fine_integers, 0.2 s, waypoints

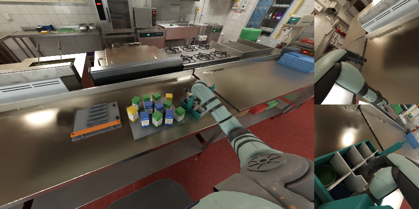R 499 -504 65, 0 0 -100, 45 -89 1, 53, tips 13 7 104, 18 72 105, 3 72 105. L 420 503 335, 0 0 -100, -77 -64 0, 81, tips 13 10 103, 18 -89 104, 3 -90 105. Base. Head -22 41. Camera 108 -31 569, 65 -28 -71, -37 -93 3
49922,-50387,6509,30505,7291,22,5300,1276,655,10448,1776,7240,10535,313,7189,10532,41965,50333,33531,-28438,13314,5,8060,1271,1031,10332,1782,-8903,10426,342,-8952,10525,0,0,0,-3837,7164

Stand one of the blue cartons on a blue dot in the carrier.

49903,-50418,7992,30506,7293,31,5313,1284,665,10451,1773,7254,10535,293,7227,10527,41986,50353,33516,-28431,13311,6,8060,1271,1031,10332,1782,-8903,10426,342,-8952,10525,3,15,0,-3810,7164
